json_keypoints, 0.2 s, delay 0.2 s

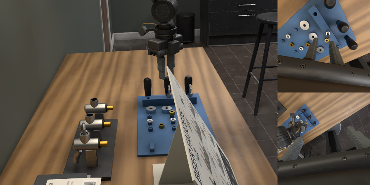R 457 19 511, 0 0 -100, 0 -100 0, 110. L 412 216 122, 0 0 -100, -44 -90 0, 28. Camera 67 1291 552, 35 -85 -40, -93 -36 -5
{"right": {"points": [456.7, 19.3, 630.7, 456.6, 84.3, 510.7, 456.7, -45.7, 510.8]}, "left": {"points": [412.7, 215.5, 241.8, 401.6, 193.9, 121.8, 423.0, 237.3, 121.8]}}

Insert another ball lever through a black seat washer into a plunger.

{"right": {"points": [456.4, 19.7, 630.9, 456.4, 84.7, 510.9, 456.5, -45.3, 510.9]}, "left": {"points": [408.5, 202.1, 229.4, 397.5, 180.0, 109.5, 418.9, 223.4, 109.3]}}
